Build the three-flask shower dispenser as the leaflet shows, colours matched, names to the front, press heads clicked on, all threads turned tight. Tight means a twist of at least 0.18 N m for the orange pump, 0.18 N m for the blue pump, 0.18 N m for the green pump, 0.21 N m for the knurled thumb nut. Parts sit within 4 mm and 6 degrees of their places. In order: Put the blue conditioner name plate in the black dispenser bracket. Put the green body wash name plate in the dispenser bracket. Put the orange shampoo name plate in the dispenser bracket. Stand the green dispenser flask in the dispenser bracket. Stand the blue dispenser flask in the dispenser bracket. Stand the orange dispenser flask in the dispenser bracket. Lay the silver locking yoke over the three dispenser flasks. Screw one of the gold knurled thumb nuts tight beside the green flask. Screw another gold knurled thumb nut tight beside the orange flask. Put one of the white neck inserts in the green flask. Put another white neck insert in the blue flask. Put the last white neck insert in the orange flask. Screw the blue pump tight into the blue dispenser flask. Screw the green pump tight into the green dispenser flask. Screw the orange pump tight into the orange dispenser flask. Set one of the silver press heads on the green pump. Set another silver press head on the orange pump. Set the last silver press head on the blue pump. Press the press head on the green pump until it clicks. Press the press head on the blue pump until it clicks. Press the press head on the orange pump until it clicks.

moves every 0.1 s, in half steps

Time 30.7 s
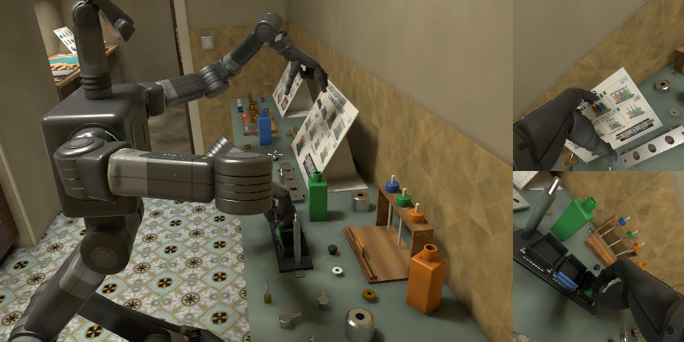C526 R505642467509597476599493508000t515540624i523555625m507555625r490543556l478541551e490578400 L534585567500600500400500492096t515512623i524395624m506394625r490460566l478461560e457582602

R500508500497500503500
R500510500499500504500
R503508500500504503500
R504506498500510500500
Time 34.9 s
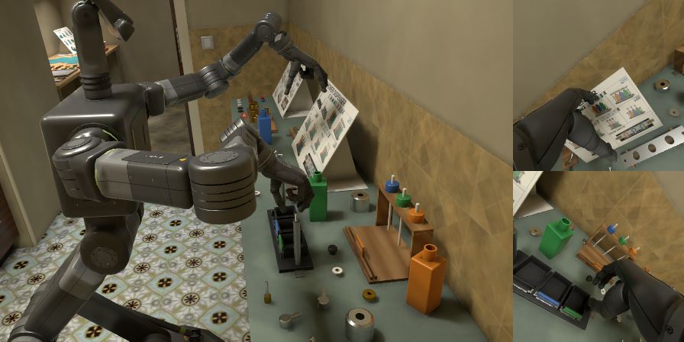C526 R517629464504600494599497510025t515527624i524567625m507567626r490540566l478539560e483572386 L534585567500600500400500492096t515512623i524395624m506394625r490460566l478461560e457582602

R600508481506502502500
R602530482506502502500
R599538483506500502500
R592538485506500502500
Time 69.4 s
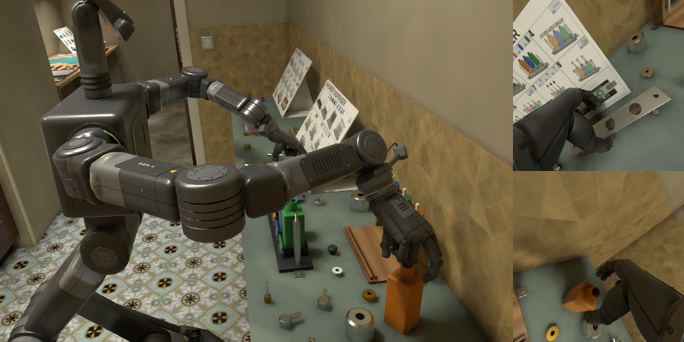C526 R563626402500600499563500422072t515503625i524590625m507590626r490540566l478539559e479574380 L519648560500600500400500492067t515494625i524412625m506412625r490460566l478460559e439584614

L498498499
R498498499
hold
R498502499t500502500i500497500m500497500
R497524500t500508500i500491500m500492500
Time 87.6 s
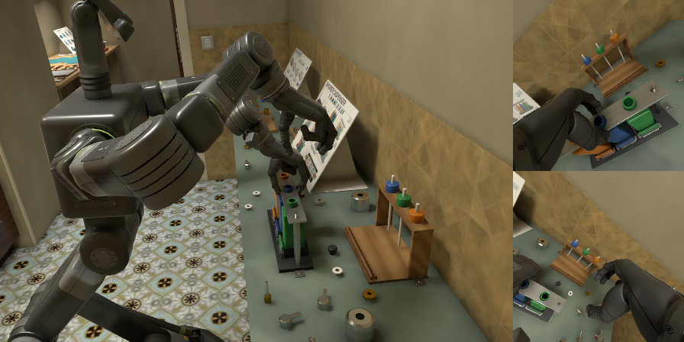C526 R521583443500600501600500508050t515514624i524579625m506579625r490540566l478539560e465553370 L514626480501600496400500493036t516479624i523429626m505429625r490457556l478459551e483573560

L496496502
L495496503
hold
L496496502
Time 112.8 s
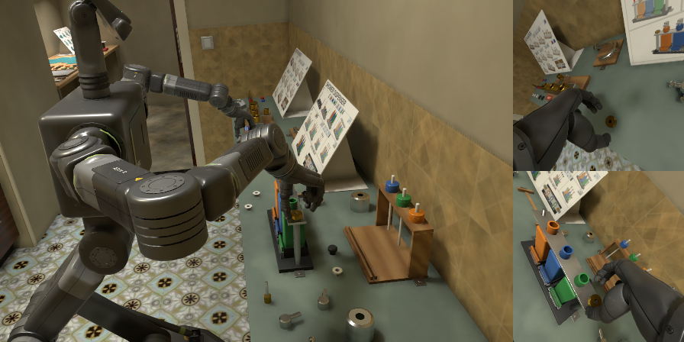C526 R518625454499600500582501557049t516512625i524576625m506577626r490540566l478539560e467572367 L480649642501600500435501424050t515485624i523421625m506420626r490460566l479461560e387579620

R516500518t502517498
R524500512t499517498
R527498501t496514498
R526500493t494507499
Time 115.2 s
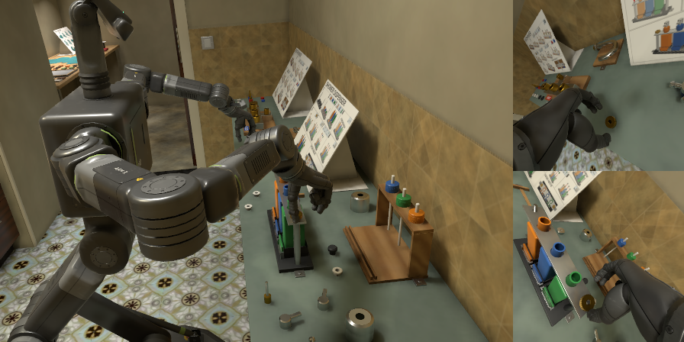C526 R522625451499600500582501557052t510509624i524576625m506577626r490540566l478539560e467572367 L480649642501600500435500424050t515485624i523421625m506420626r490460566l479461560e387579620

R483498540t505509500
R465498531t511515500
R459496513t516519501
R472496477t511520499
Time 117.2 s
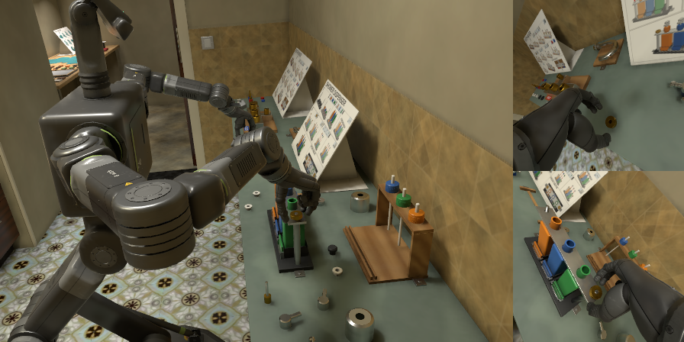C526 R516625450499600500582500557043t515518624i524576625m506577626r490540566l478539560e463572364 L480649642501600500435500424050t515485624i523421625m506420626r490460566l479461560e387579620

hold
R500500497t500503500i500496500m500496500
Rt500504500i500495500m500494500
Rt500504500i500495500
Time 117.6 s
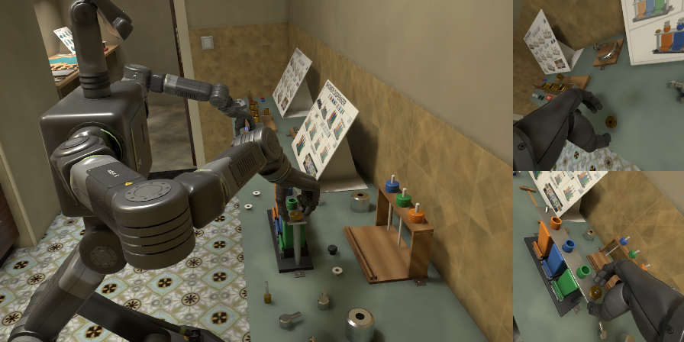C526 R516625450499600500582500557038t515520624i524573625m506574626r490540566l478539560e463572364 L480649642501600500435500424050t515485624i523421625m506420626r490460566l479461560e388579620

Rt500504500i500495500m500494500
Rt500503500i500495500m500494500
Rt500503500i500495500m500494500
Rt500503500i500495500m500494500
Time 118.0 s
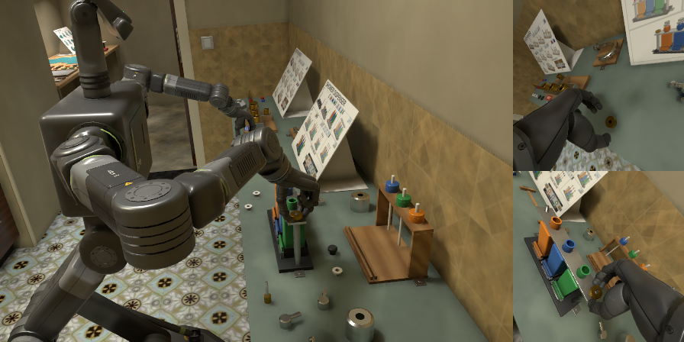C526 R516625450499600500582501557027t515524624i524567625m506566626r490540566l478539560e463572364 L480650642501600500435500424050t515485624i523421625m506420626r490460566l479461560e388579620

Rt500504500i500495500m500494500
Rt500504500i500494500m500499499
Rt500504500i500499500
Rt500508498i499495498m500493497
Rt502520494i498489496m499487495r500500497l501501498
Rt502525491i498486495m499484494
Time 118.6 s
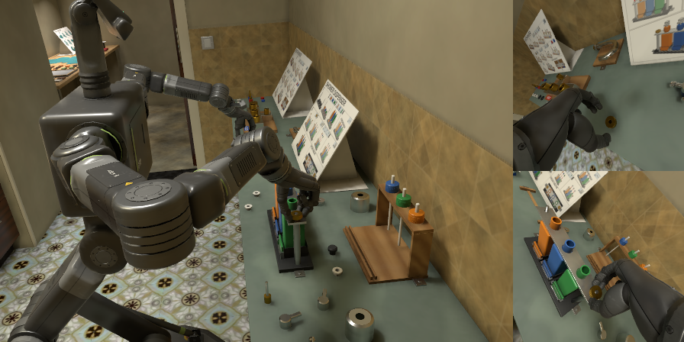C526 R516625450499600500582500557021t515528624i524564625m506564625r490540565l478539559e463572364 L480650642501600500435500424050t515485624i523421625m506420626r490460566l479461560e387579620

Rt502526490i498485495m499484493r500500497l501501497
Rt502523492i498488496m500486494r500500497l501500497
hold
Rt502525491i497487496m500484494r500500497l500500498
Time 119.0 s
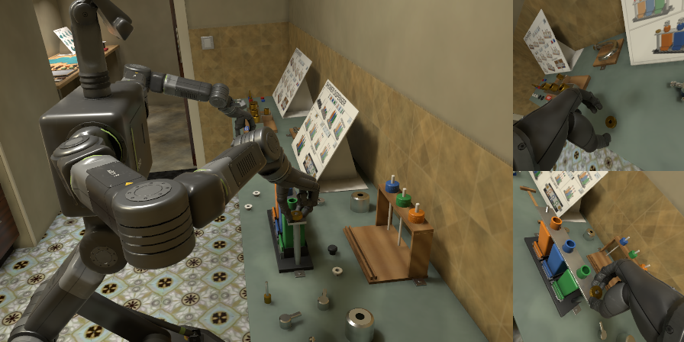C526 R516625450499600500582500557019t516529624i525562625m506564625r490540561l479540556e463572364 L480650642501600500435500424050t515485624i523421625m506420626r490460566l479461560e387579620

Rt502529489i497485495m499483493r500500497l500500498
Rt502532486i496484493m499481491l500500498
Rt502533486i496483493r500501497l500501498
Rl500501498
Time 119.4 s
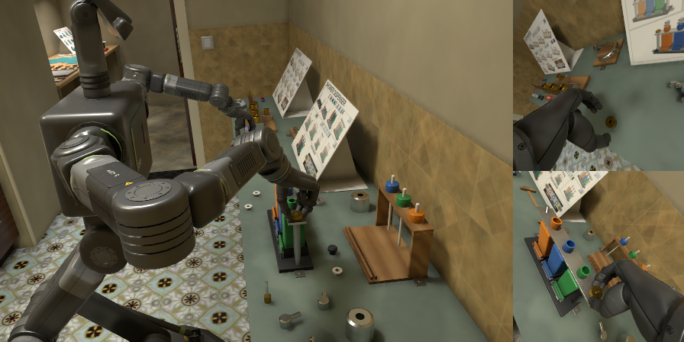C526 R516625450499600500582500557019t516529624i524562625m506564626r490540559l479540554e463572364 L480650642501600500435500424050t515485624i523421625m506420626r490460566l479461560e387579620

hold
hold
R501498496500516500500r500501499l500501499
R501498496500534500500
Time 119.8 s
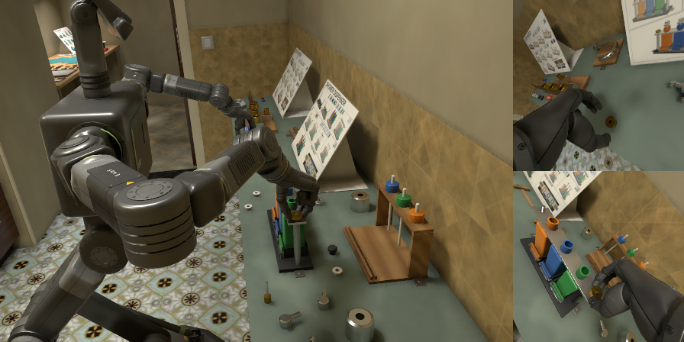C526 R516625450499600500586500550019t516529624i523562625m506563625r490541557l478541552e463572364 L480650642501600500435500424050t515485624i523421625m506420626r490460566l479461560e387579620

R501498496500540500500
R501498496500540500500r499502499
R501498496500540500500
R501498496500540500500e524490522
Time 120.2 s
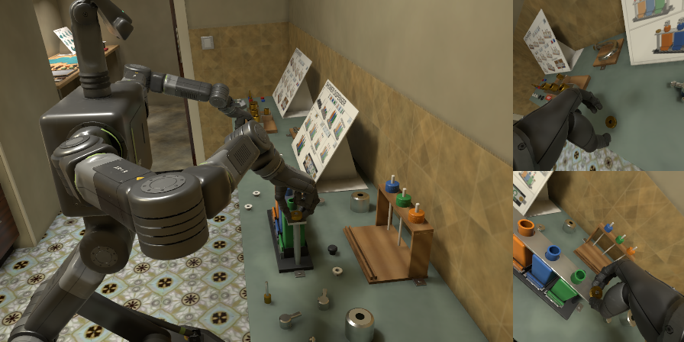C526 R516625450499600501597500523019t515529624i523562625m507564626r490543556l478542551e467572367 L480650642501600500435500424050t515485624i523421625m506420626r490460566l479461560e387579620

R499498494500540500500
R499498494500542500500
R499498494500542500500
R499498494499542502500
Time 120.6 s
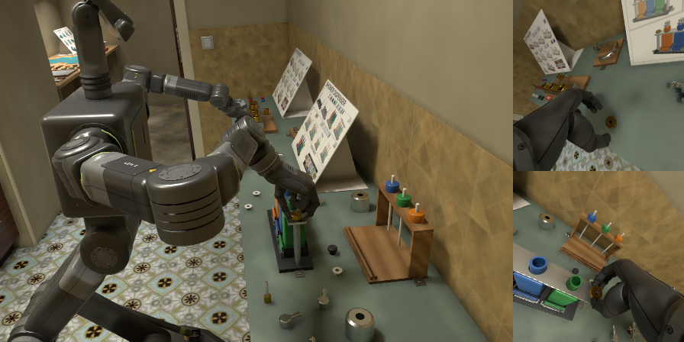C526 R516625450500600501600500494019t511529624i523562625m507564625r490543556l478542551e472570372 L480649642501600500435500424050t515485624i523421625m506420626r490460566l479461560e387580620

R500498497499542502500
R500498497498540499500t509532486
R499498494498540499500
R499498494499538502500t512532486i498484494m498480491
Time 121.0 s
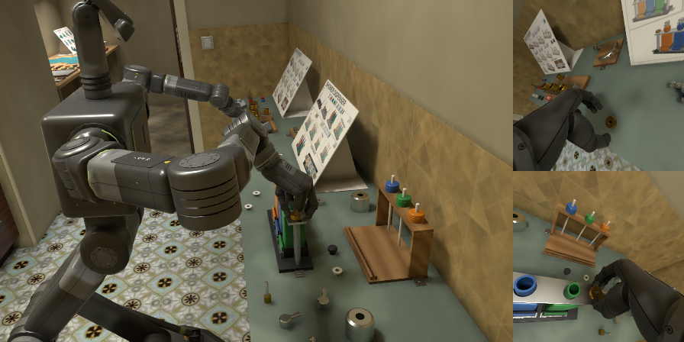C526 R516625450500600501594500465018t509529623i524562625m507563625r490543556l478542551e478570379 L480650642501600500435500424050t515485624i523421625m506420626r490460566l479461560e387580620

R498498496499530502500
R498498496500522500500t513533486m499481491
R500498497500516500500
R500498497500514500500t513532485i495483493m501484492
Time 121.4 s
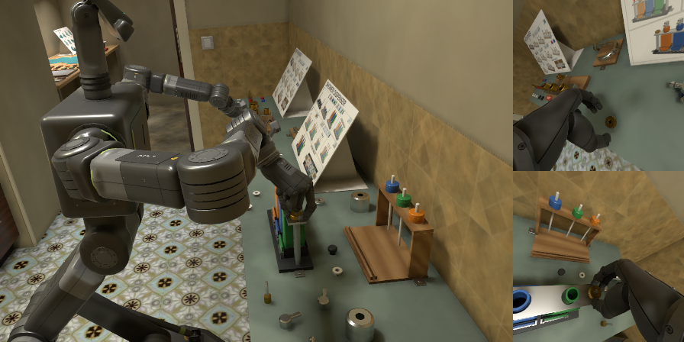C526 R516625449500600500588500453017t510530623i526562625m506561625r490543556l478542551e481570383 L480649642501600500435500424050t515485624i523421625m506420626r490460566l479461560e387580620

R500498500502514501500
R500498503502516501500t513533485m499486493e509488518
R502498504500524500500e513474529
R502498504500532500500e515460535
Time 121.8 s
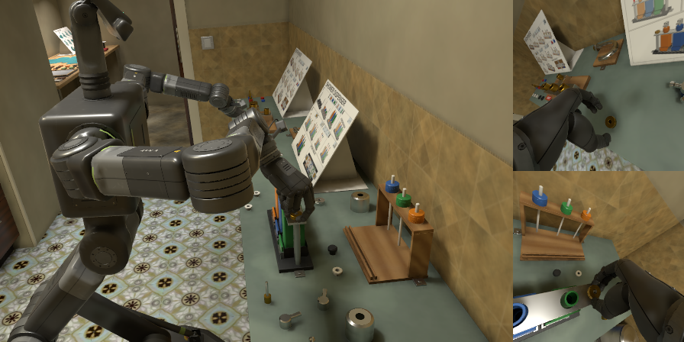C526 R515625449500600500579500439016t510530623i525563625m507560624r490543556l478542551e483567386 L480649642501600500435500424050t515485624i523421625m506420626r490460566l479461560e387579620

R502498504500538500500e513454541
R502498504500540500500t515533485i496480492e511452543
R502498504502540501500e509454546
R503498503503540500500t518533485e506456543
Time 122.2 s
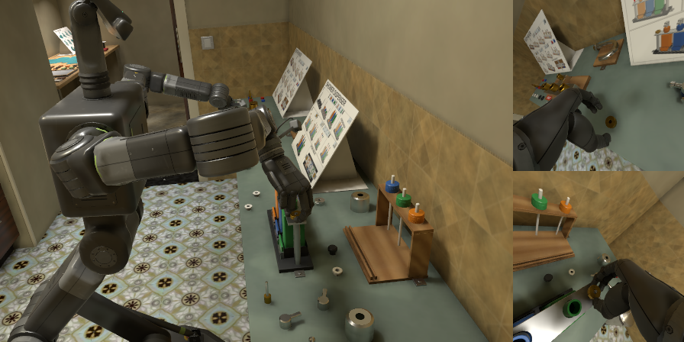C526 R515625449500600500561500421015t509531623i526562625m507560624r490543556l478542551e485557395 L480649642501600500435500424050t515485624i523421625m506420626r490460566l479461560e387579620

R505498504501530498500e503466534
R506496505501520498500t519532485i494479491m499488495
R508496506503516500500e503490518
R511496506503514500500t519531485i494478491m499492497
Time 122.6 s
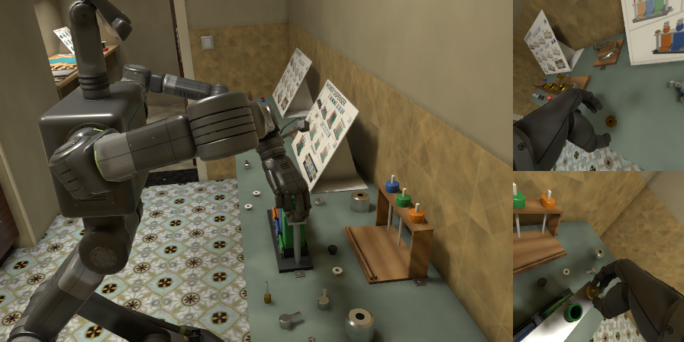C526 R514625449500600500545500411012t509532622i525563625m506556623r490543556l478542551e485553399 L480649642501600500435501424050t515485624i523421625m506420626r490460566l479461560e387579620

R511496506501514498500
R511498506501516498500e502486520
R512498507501524498500t509529487i499482493m500490494e501478527
R516496505501534498500e504486529
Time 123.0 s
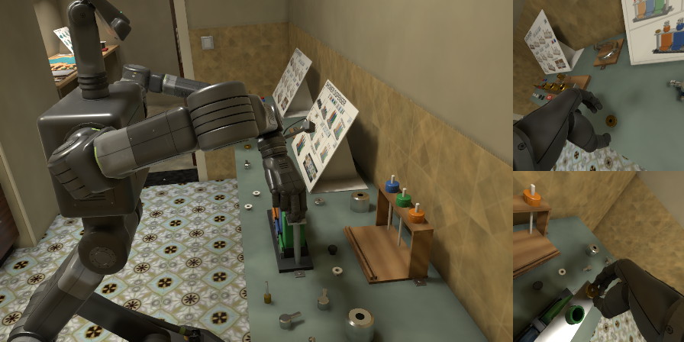C526 R514625449500600499531499405006t509536621i522563625m506551621r490543556l478542551e486551403 L479649642501600500435501424050t515485624i523421625m506420626r490460566l479461560e388579620

R516496505503540500500e506492528
R516496505503538497500t511527488i497478492m499491496e502482530
R516496505503522497500e498480522
R518496507503508497500e500492510
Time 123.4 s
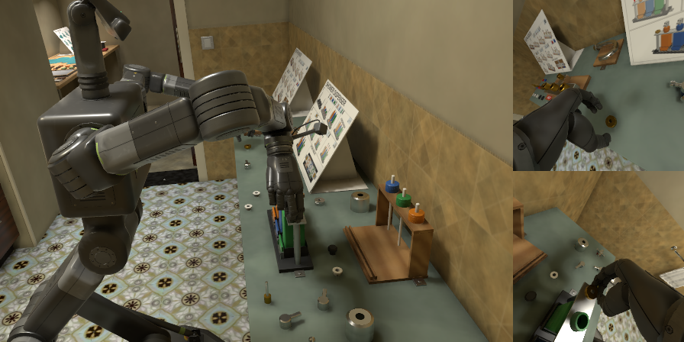C526 R513625448499600499510499401000t505542619i524561625m508551621r490543556l478542551e486548408 L480649642501600500435501424050t515485624i523421625m506420626r490460566l479461560e388579620

Rt513523490i496479493m498489496
Rt513524490i496479492
R506502499500500500500i496478492m497489495
Rt512526488i495477491m497488494
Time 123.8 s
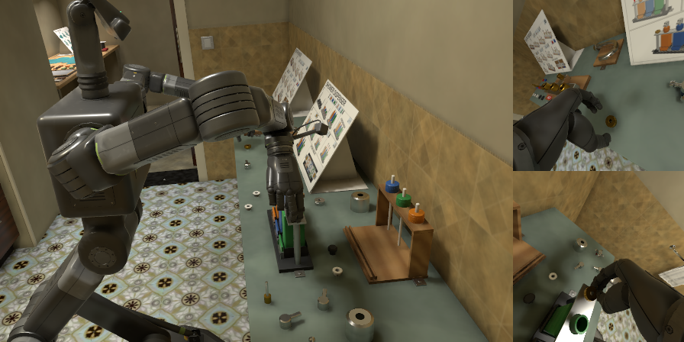C526 R514625447499600498509499400000t509548618i526556625m509553624r490543556l478542551e486548407 L480649642501600500435500424050t515485624i523421625m506420626r490460566l479461560e388579620

Rm496485493
Rt510520490m496482491
Ri491483493
Rm498481490
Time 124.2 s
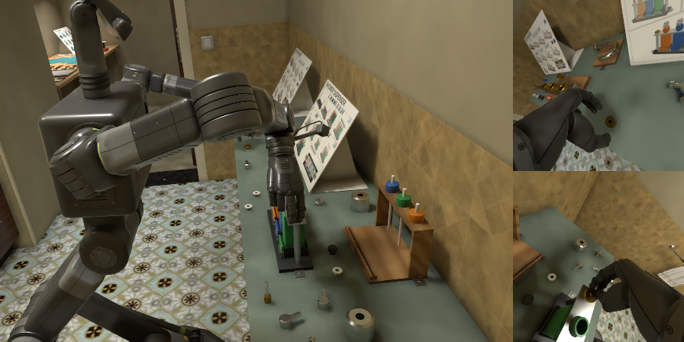C526 R514625447499600498509498400000t509550618i525555626m508554626r490543556l478542551e486548407 L480649642501600500435500424050t515485624i523421625m506420626r490460566l479461560e388579620

R504500511i492482492
Rt510519489i497479491
R502500501500500500500m497481489
Rt510518488
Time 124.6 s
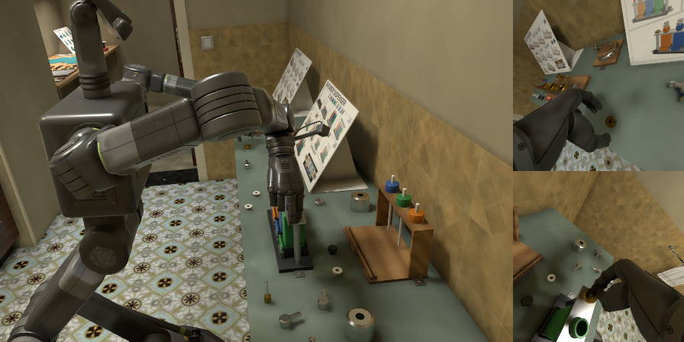C526 R514625446499600497508497400000t510550618i521552625m508555627r490543556l478542551e486548407 L480649642501600500435500424050t515485624i523421625m506420626r490460566l479461560e387579620

Ri498481491m497481490
Rt509517488i498482491m495482490
Rt509516489
R507498516504496498500t507504495i499492496m495491495r500499502l500499501
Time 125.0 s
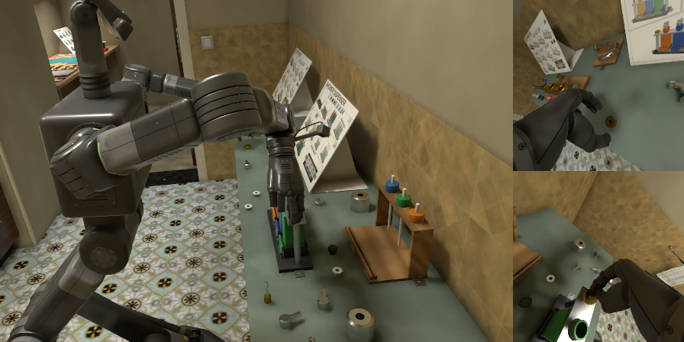C526 R514625446499600497508497400000t511550617i524551625m510555627r490543556l478542551e486548407 L480649642501600500435500424050t515485624i523421625m506420626r490460566l479461560e387579620

R514496524507492498500t505482503i500510500m497509500r500498506l501497503
Rt504465505i500524501m498522501r501497507l501498507
R512494520505490497500t505458508i500522500m500523501r500498507
R510494519504468498500t507453509i500518500
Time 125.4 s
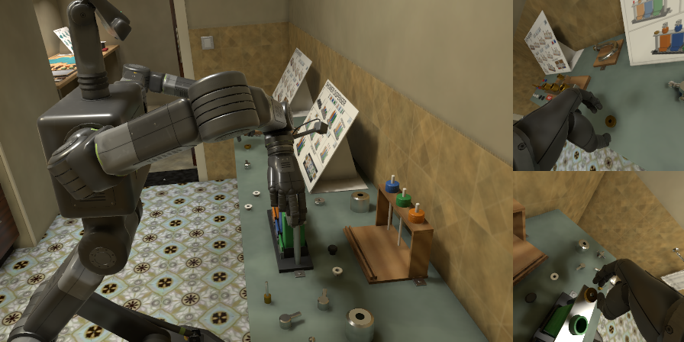C526 R514624447500600500513500401015t506541615i524570626m507573628r490540563l479539557e486548407 L480649642501600500435501424050t515485624i523421625m506420626r490460566l479461560e388579620

R510502516503444500500t512457507i499507499m499506499r500500502
R505504504500432500500t508484502i500502500r500500502l500500502
R503500497501432498500t504498502m500499499
R499498494500456500500t502507501
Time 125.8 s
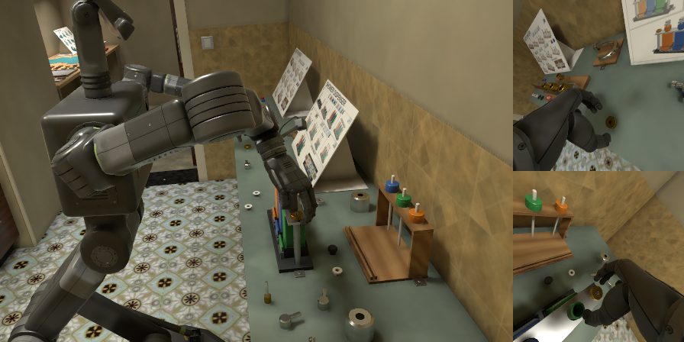C526 R516625450500600500559500419057t518506624i524577625m506578627r490540566l478539560e483546401 L480650643501600500435500424050t515485624i523421625m506420626r490460566l479461560e387579620

Rt498510501m500499499
Rt498509500
Rt498506500m500499499
R500500500500498500500t499501500i500497500m500496500
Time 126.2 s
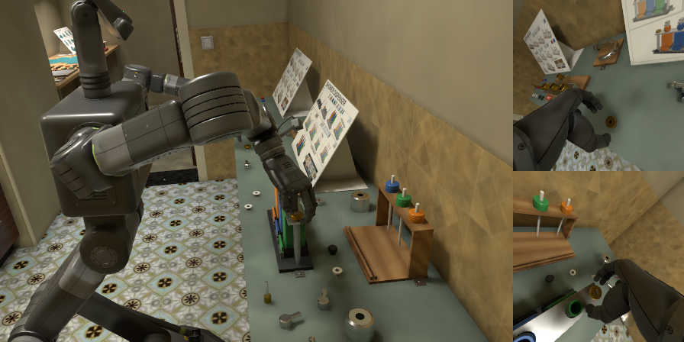C526 R516625450500600500561500421046t516516624i524577625m506577626r490540566l478539560e483546399 L480650643501600500435500424050t515485624i523421625m506420626r490460566l479461560e387579620

R500500497500486500500t499504500i500495500m500494500
R500500497500474500500t499504500i500495500
R500498497501468498500t500505500i500495500m500494499
R500498497501470498500t500504500i500495500m500494500e486494479
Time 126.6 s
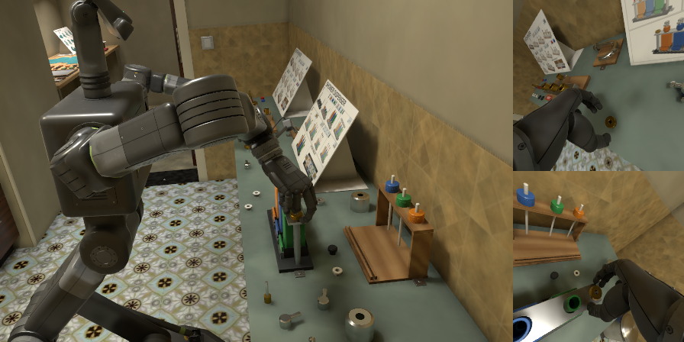C526 R516625450500600500575500434036t515519624i524571625m506570625r490540566l478539560e481546396 L480649642501600500435500424050t515485624i523421625m506420626r490460566l479461560e387579620

R498498499500480500500t500504500i500495500m500495500
Rt500504500i500495500m500495500
Rt500504500i500495500m500495500
R501500498t500504500i500495500m500495500
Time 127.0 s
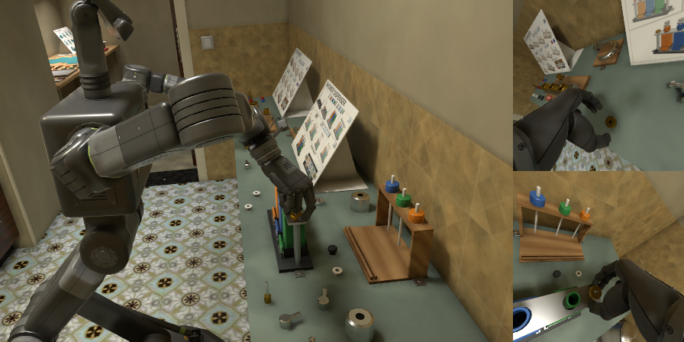C526 R516625450500600500579500438027t515523624i524565626m506566626r490540566l478539560e480545394 L480649642501600500435500424050t515485624i523421625m506420626r490460566l479461560e387579620

Rt500504500i500494500m500500499
Rt500504500i499500500m500501499
Rt500499500i499499499m500498499
Rt501511497i498492497m500491497r500500499l501500499
Rt502520494i498486496m499486496r500500497l501500497
Rt502527491i498484495m499485494
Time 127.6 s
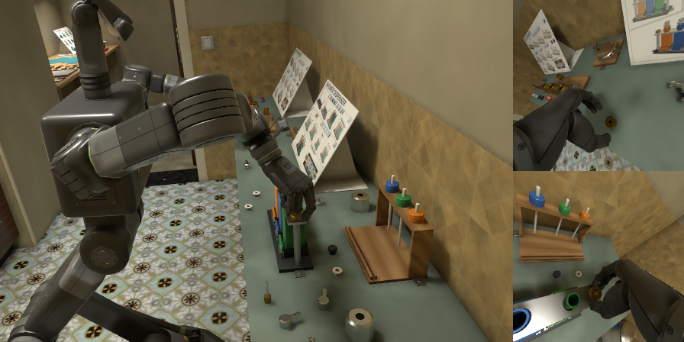C526 R516625450500600500579500438020t515527624i524562625m506563625r490540565l479539559e480546394 L480650642501600500435500424050t515485624i523421625m506420626r490460566l479461560e387579620

Rt503529489i498484494m499485493r500500497
Rt503532487i497483494m500484493r500500497l501500497
Rt503533486i497482493m500483492
Rr500500497
